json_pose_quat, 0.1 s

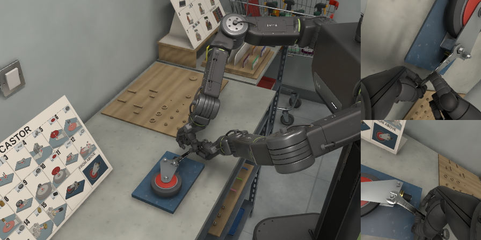R 557 -26 68, -8 28 -96, 56 -78 -27, 12, tips 14 22 90, 14 57 91, 5 36 62, -8 34 55, -18 33 50. L 526 -66 66, 61 -79 0, -1 0 100, 0, tips 14 -44 101, 20 -48 105, 4 -37 102, -9 -36 47, -18 -35 43. Base. Camera 709 924 938, -10 -79 -61, -99 13 0
{"right": {"position": [0.557, -0.026, 0.068], "rotation": [0.147, -0.944, -0.296, -0.006], "gripper": 0.012, "thumb": [0.014, 0.022, 0.090], "index": [0.014, 0.057, 0.091], "middle": [0.005, 0.036, 0.062], "ring": [-0.008, 0.034, 0.055], "little": [-0.018, 0.033, 0.050]}, "left": {"position": [0.526, -0.066, 0.066], "rotation": [0.670, 0.670, 0.225, 0.228], "gripper": 0.000, "thumb": [0.014, -0.044, 0.101], "index": [0.020, -0.048, 0.105], "middle": [0.004, -0.037, 0.102], "ring": [-0.009, -0.036, 0.047], "little": [-0.018, -0.035, 0.043]}, "base": [0.000, 0.000, 0.000]}

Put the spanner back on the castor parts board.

{"right": {"position": [0.555, -0.025, 0.057], "gripper": 0.013, "thumb": [0.014, 0.022, 0.091], "middle": [0.005, 0.036, 0.063]}, "left": {"thumb": [0.014, -0.048, 0.099], "index": [0.019, -0.042, 0.103], "middle": [0.005, -0.038, 0.102]}, "base": [0.000, 0.000, 0.001]}
